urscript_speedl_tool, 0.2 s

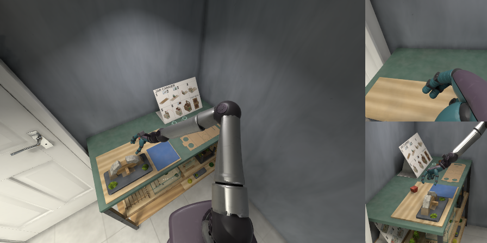R -291 688 468, -59 73 -35, -50 0 86, 71, tips 15 4 124, 23 90 125, 7 90 125, -10 40 63, -22 40 57. Camera 839, 0 71 71, 100 0 0

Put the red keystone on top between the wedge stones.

speedl(in_tool([-0.114, 0.179, -0.067, -0.35, -0.06, 0.37]), a=5)
rq_move(67)
set_thumb([0.000, 0.000, 0.000])
set_index([0.000, 0.000, 0.000])
set_middle([0.000, 0.000, 0.000])
set_ring([0.000, 0.000, 0.008])
set_little([0.002, -0.004, 0.007])
